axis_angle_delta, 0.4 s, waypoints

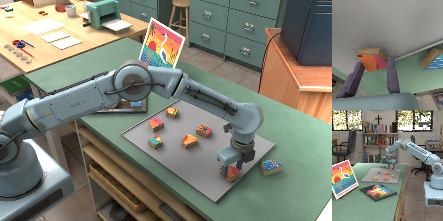R 555 -474 39, 0 0 -100, 96 -29 0, 47. Base. Camera -91 -781 754, 58 56 -59, 69 -73 -1

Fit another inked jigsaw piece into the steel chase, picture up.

position: 0.0 0.0 0.1; gripper: 3.8
base: 0.0 0.0 0.0
